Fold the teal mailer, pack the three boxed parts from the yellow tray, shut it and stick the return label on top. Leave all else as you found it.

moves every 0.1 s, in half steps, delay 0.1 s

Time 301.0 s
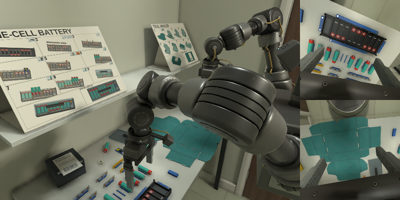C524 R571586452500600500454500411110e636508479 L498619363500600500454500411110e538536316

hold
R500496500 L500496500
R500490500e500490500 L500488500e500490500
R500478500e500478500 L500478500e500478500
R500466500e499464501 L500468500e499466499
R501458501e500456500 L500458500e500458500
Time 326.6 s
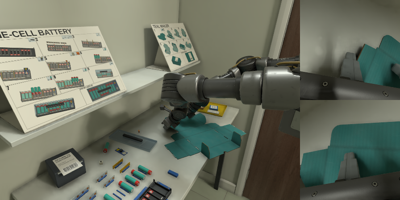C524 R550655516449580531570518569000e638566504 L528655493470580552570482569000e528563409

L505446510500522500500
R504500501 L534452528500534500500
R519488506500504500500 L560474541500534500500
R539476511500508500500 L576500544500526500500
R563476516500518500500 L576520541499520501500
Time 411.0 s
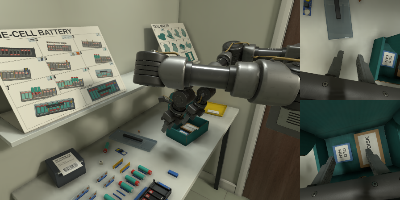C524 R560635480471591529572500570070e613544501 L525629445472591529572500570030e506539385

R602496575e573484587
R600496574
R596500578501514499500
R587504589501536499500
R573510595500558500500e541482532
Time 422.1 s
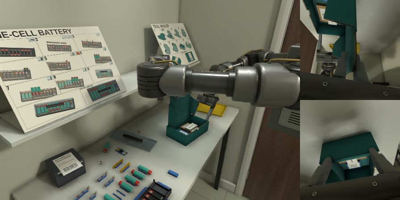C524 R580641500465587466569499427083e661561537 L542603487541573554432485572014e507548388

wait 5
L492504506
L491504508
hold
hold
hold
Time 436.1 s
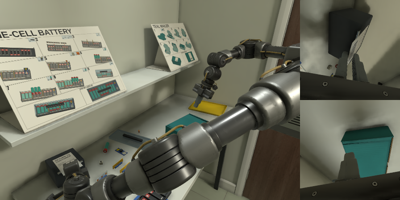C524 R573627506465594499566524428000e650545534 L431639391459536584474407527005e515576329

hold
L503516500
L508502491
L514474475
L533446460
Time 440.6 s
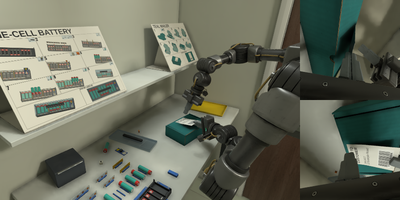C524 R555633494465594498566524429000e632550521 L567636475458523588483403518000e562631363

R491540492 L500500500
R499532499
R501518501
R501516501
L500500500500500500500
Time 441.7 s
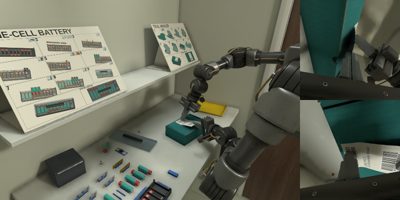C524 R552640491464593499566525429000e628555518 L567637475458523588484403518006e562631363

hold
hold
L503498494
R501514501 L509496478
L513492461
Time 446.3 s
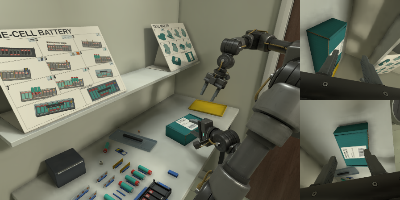C524 R585608496464593499566525429060e655532535 L556625448458523588484403518050e549622339

hold
hold
hold
hold
hold
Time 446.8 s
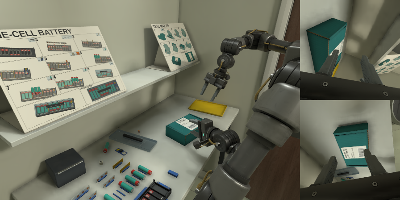C524 R585608496464593499566525429060e655532535 L556625448458523588484403518050e549622339

hold
hold
hold
hold
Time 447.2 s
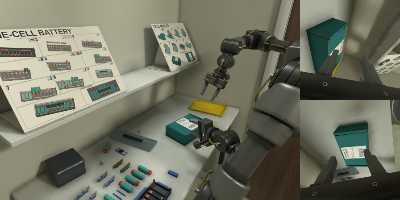C524 R585608496464593499566525429060e655532535 L556625448458523588484403518050e549622339

hold
R500500500
done
